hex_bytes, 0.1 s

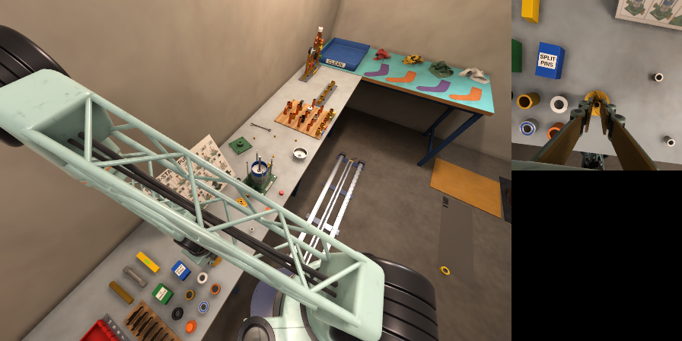R -195 927 171, 0 100 0, 55 0 84, 18. Base. Head -2 55. Camera 1761, 0 82 58, 100 0 0

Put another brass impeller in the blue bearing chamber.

8008007A7800800800FFF800800800800800
